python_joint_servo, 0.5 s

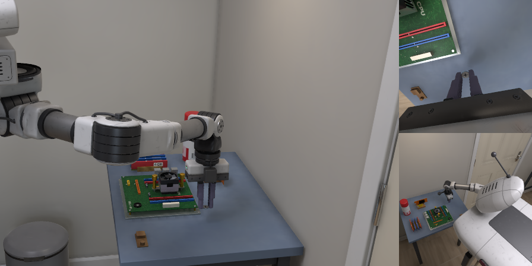R joints 71 96 -99 107 -91 84 -40, 693 -173 57, -3 -10 -99, 97 -24 0, 17. Torso joints 611. Base. Camera 99 -1207 725, 44 82 -36, 89 -46 6
arm.servo_j([1.239, 1.675, -1.732, 1.875, -1.589, 1.468, -0.693])
arm.gripper.move(0.017)
torso.move(0.611)
base.move(0.000, 0.000, 0.000)

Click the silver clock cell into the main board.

arm.servo_j([1.359, 1.664, -1.723, 2.321, -1.625, 1.450, -0.362])
arm.gripper.move(0.013)
torso.move(0.614)
